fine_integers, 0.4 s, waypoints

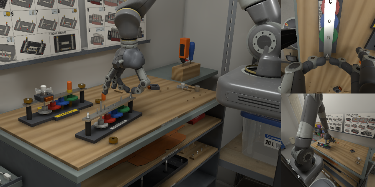R 502 120 987, 1 -10 -100, 100 6 0, 7, tips 0 -18 158, 30 95 177, 0 13 160, -30 97 176. Base. Camera -183 1071 1375, 53 -79 -32, -82 -57 4
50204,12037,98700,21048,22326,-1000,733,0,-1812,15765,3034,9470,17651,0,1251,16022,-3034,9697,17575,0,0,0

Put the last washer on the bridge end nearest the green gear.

50187,12016,98435,21036,22335,-994,0,0,-1564,15600,3034,9431,17668,0,691,15701,-3034,9659,17593,-1,0,1
